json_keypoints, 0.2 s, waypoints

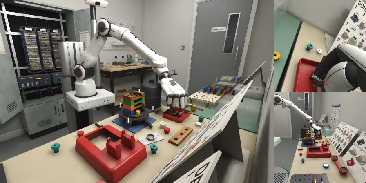R 701 264 26, 5 -2 -100, 98 -21 5, 10, tips 22 50 176, 34 81 178, 9 81 178, -14 61 79, -31 59 72. Base. Camera 1123 -361 361, -74 61 -29, 63 77 1
{"arm": {"points": [695.3, 266.4, 145.7, 686.7, 267.7, 25.1, 715.6, 261.3, 26.6], "thumb": [21.5, 50.5, 176.1], "index": [34.0, 81.3, 178.0], "middle": [9.5, 81.5, 178.2], "ring": [-14.0, 61.1, 79.2], "little": [-31.1, 59.1, 71.9]}, "base": [0.0, 0.0, 0.000]}

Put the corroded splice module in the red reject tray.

{"arm": {"points": [694.9, 266.5, 143.8, 683.6, 268.4, 23.0, 718.6, 260.9, 24.9], "thumb": [21.5, 47.7, 176.0], "index": [33.4, 83.5, 177.6], "middle": [9.5, 84.3, 177.8], "ring": [-14.2, 61.4, 78.9], "little": [-30.6, 59.1, 71.9]}, "base": [-0.1, 0.4, 0.000]}
